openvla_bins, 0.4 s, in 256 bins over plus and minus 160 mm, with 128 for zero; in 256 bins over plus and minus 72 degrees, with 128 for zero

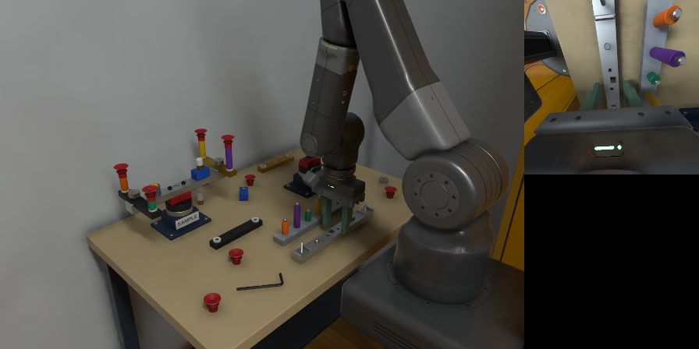R 169 114 999, 2 90 44, -69 -30 66, 42. Base. Camera 1380, -2 -90 -44

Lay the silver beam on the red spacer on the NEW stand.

128 137 133 128 128 128 97 128 128 128
